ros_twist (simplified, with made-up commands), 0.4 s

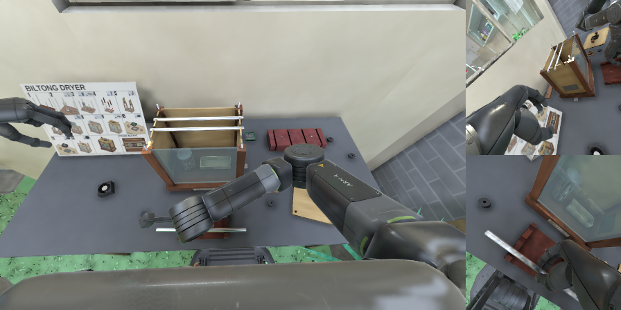R 182 93 55, -40 0 -92, 92 1 -40, 7, tips 15 36 125, 24 59 125, 7 58 126, -10 41 58, -22 42 52. L 378 450 279, 12 -17 -98, -56 80 -20, 40, tips 15 -19 124, 24 -74 126, 6 -74 125, -10 -40 66, -22 -39 60. Base. Head -2 54. Camera 88 1 616, 55 -2 -84, -3 -100 0

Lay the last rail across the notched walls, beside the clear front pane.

right_twist: {linear: {x: 0.026, y: 0.002, z: 0.186}, angular: {x: 0.00, y: -0.03, z: 0.00}}
right_gripper: {position: 0.000}
right_thumb: {thumb_x: 0.000, thumb_y: 0.000, thumb_z: 0.000}
right_index: {index_x: 0.000, index_y: 0.000, index_z: 0.000}
right_middle: {middle_x: 0.000, middle_y: 0.000, middle_z: 0.000}
right_ring: {ring_x: 0.000, ring_y: 0.000, ring_z: 0.000}
right_little: {little_x: 0.000, little_y: 0.000, little_z: 0.000}
left_twist: {linear: {x: 0.000, y: 0.000, z: 0.000}, angular: {x: 0.00, y: 0.00, z: 0.00}}
left_gripper: {position: 0.040}
left_thumb: {thumb_x: 0.000, thumb_y: 0.000, thumb_z: 0.000}
left_index: {index_x: 0.000, index_y: 0.000, index_z: 0.000}
left_middle: {middle_x: 0.000, middle_y: 0.000, middle_z: 0.000}
left_ring: {ring_x: 0.000, ring_y: 0.000, ring_z: 0.000}
left_little: {little_x: 0.000, little_y: 0.000, little_z: 0.000}
cmd_vel: {linear: {x: 0.000, y: 0.000}, angular: {z: 0.000}}
head: {pan: 0.00, tilt: 0.00}
